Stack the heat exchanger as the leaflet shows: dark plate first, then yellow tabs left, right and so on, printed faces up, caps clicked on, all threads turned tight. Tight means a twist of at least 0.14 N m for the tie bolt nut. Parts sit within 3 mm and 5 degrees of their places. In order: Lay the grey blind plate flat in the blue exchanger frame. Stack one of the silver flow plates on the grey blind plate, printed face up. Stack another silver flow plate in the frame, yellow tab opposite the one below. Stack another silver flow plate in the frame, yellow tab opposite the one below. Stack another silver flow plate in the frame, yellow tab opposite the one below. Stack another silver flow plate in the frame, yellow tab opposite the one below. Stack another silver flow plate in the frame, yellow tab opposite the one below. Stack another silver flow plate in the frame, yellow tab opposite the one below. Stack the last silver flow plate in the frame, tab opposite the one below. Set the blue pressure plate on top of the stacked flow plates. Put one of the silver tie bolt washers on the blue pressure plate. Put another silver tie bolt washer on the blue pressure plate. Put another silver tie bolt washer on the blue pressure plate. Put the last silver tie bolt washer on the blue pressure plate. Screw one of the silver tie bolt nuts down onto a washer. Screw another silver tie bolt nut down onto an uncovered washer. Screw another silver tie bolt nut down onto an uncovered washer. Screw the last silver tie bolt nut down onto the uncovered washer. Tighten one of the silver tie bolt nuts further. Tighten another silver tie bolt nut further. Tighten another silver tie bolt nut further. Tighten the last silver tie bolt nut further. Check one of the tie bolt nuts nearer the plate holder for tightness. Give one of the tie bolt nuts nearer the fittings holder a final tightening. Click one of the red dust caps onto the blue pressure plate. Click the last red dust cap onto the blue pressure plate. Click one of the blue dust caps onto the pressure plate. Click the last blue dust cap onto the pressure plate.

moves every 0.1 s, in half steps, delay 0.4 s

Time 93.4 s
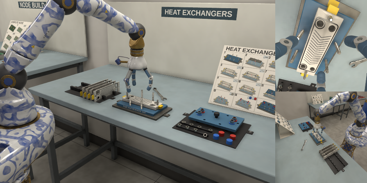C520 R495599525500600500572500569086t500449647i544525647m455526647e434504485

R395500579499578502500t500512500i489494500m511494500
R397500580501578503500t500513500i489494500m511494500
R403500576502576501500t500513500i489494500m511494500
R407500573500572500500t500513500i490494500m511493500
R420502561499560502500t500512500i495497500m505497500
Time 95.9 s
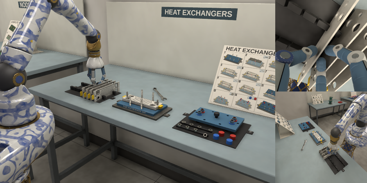C520 R442610566500600500581500441016t500484647i514508647m487508646e409501509

Rt500500499i495497500
Rt500499499i495497500m499500500
Rt500506498i496497497m504497498
Rt500515494i486491490m514491491
Rt500522488i478486481m523486483
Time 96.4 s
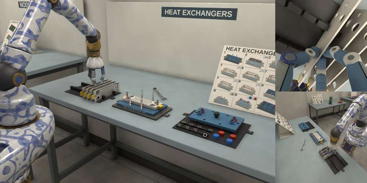C520 R442609567500600500581500441005t500489647i508506647m491506647e409501509

R500498500t500523485i475484477m525485479
R500488500t500523485i475484478m524485480
R500474500i476484479
R500460500t500522486
R500456500
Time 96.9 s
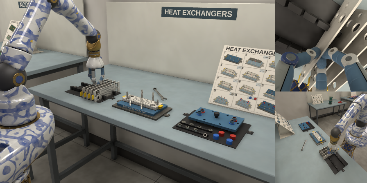C520 R442610567500600500581500441000t500491647i505504646m494505645e409501509

R494470504496500494500
R486492509490500487500
R476506516485500479500
R473508519481500473500
R468508520479500472500i477484480
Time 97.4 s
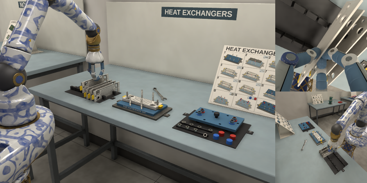C520 R442601567501600500581499441000t500491646i504505646m494505645e407499506

R468510522479500472500
R470510521478500470500
R470510521479500470500
R471508519481500471500
R474508516482500474500
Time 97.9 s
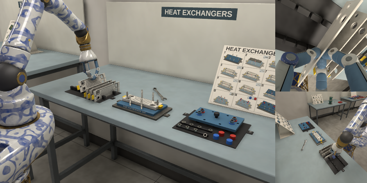C520 R437602570519597486579477443000t500491646i504505646m494505645e399502514

R482512512488498482500
R491516507493498491500
R497510501497500497500
hold
R500500500
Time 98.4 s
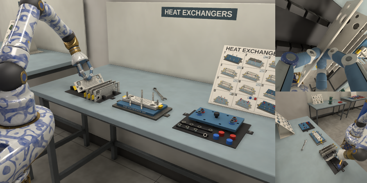C520 R430605576544584468567446450000t500491646i504505646m494505645e387511527

hold
Rt500519489i481487485m520488485
Rt500507496i492495495m508495495
Rt500499500i501500500m499500500
Rt500499500i501500500m499500500
Rt500499500i501501500m499501500
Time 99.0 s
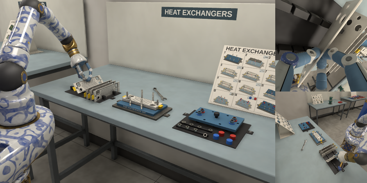C520 R429606576546582466566443452000t500491646i504505646m494505645e385514529

Rt500499499i502501499m498501499
Rt500496499i505502500m496502500
Rt500492499i508504500m493503500
Rt500493500i508503501m493503501
Rt500496500m495502501
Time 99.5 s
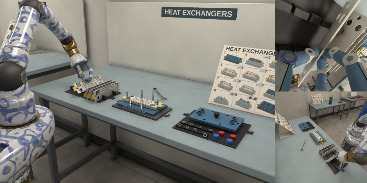C520 R429606576546582466566443452004t500488647i506506646m492506646e385514529

R500502500
R497510503
R491520507i501500500
R486524509
R486524509
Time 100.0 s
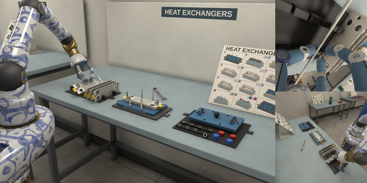C520 R429606576546582466566443452021t500480646i515509647m485509646e385514529

R486522509e502516512
R486522509
R491514507
Rt500501500
hold
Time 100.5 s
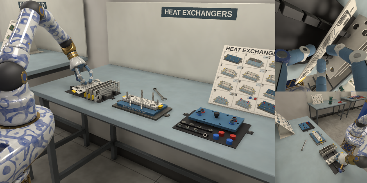C520 R427611578546582466566443452022t500480646i516509647m484509646e384517532

hold
R504498495505500509500t500495500i505503500m494503500
R509496493512500518500t500489500i510506500m490506500
R515494489518500524500t500484500i514508500m486508500
R517494490522502530500t500482500i516509500m484509500
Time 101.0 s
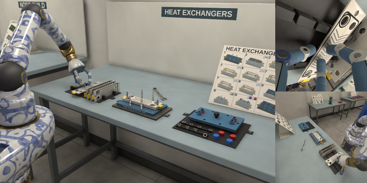C520 R425614579546582466566443452022t500481646i516509647m484509646e384519534

R518494488523502533500t500482500i516509500m484509500
R518494488523500533500t500482500i516509500m483509500
R518492488524500531500t500483500i516509500m484509500
R520494488524502531500t500483500i517510500m483510500
R517498490521502530500t500487500i513508500m487508500
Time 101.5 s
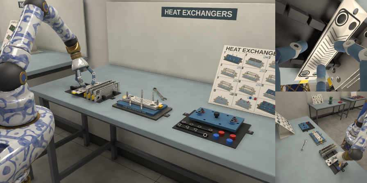C520 R427614577529593479575464445058t500462646i532518647m468518646e392512527

R514502491516500526500t500492500
R509514495511500515500
R503526497
R500520500
R500506500
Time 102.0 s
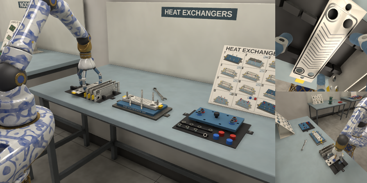C520 R431613575502600499580498440110t500437647i554532647m445532647e405504515

hold
hold
Rt500508501
R500500500t500509501
Rt500509501
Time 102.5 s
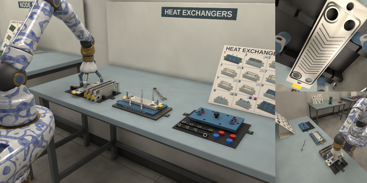C520 R432617574497600502580503440114t500435647i556533647m443533647e409505514

Rt500509501
Rt500509501
Rt500509500
Rt500509500
Rt500509500
Rt500509499
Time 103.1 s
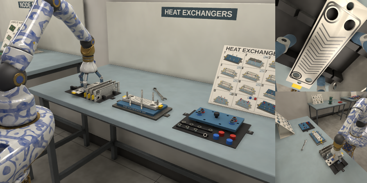C520 R432617574497600502580503440108t500444648i556533647m443533647e409505514

Rt500507499
Rt500506499
Rt500508499
R500496500t500508499
R500478500t500508498
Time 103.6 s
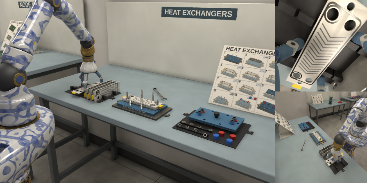C520 R431617574497600502580503440098t500460648i556533647m443533647e409505514

R500454500
R500432500
R503426499i500497500
R515446489499510502500
R531474476499522502500
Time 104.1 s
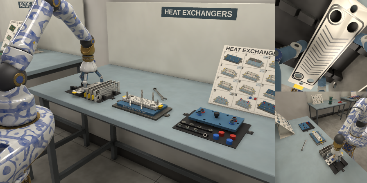C520 R432615574497600502580503440096t500465648i556535647m443535646e408504513

R552484460497536501500
R572482444496546499500
R590484430496558499500
R600488421498568499500e524492471
R605494419497572501500
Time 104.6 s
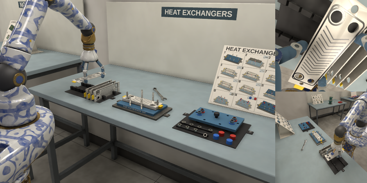C520 R434602573497600502577504436096t500466647i556536647m443536646e406499507

R609496416498572499500
R607500415496572499500
R607500415496572499500
R605500419496570499500
R600500421499568497500
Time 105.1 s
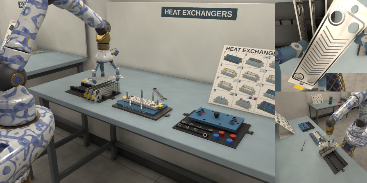C520 R458598553498600502529502404096t500466647i557536647m443536646e411497500

R585500433499558497500
R569500446499546497500
R556510458498530499500
R544522466498518499500
R534530473
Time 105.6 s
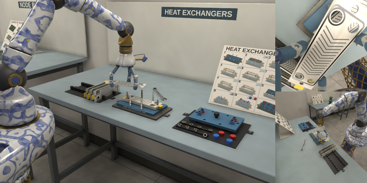C520 R486598531499600501464500407096t500466647i557536647m443536646e421501499

R525530480
R515518489501500498500
hold
hold
hold
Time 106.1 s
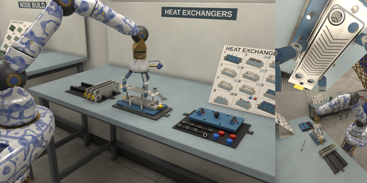C520 R500602520499600500441499419096t500466647i557536647m443536646e430507499

R499508502e504502495
R501516503
R501520503
R499520502
R500526500
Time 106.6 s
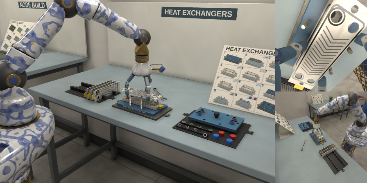C520 R502604518500600500441500419096t500466647i557536647m443536646e432508499

R500530500
R500520500
hold
hold
R498502499t500500499i500498500m500499500
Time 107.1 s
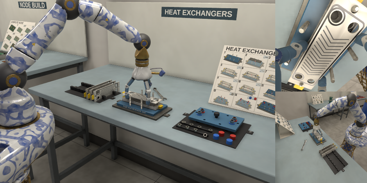C520 R502610519500600500441500419096t500466647i557536647m443536646e434510499

Rt500501500i500500501m501500500
R499500497t500499500i501501500m499501500
R499500497t500499500i502501500m498501500
Rt500498500i502501500m497501500
Rt500498500i503502500m497502500
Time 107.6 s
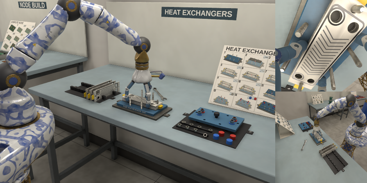C520 R502613519500600500441500419097t500464647i557535647m443536646e434511499

Rt500488499i508503500m492503500
Rt500476499i512505500m488505500
R500496500t500495500i501498500m499498500
R500482500t500507500i491493500m510492500
R500464500t500508500i491494500m510493500
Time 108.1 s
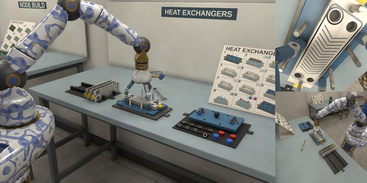C520 R502613518500600500441500419104t500461647i560538647m440538646e434511499

R500446500t500500499i492495499m509494499
R499434502t500494500i491495500m509494500
R490452509500492500500t500494500i491494500m510494500
R478478517500482500500t500498500i490494500m511494500
R462492530500468500500t500503500i491494500m511494500
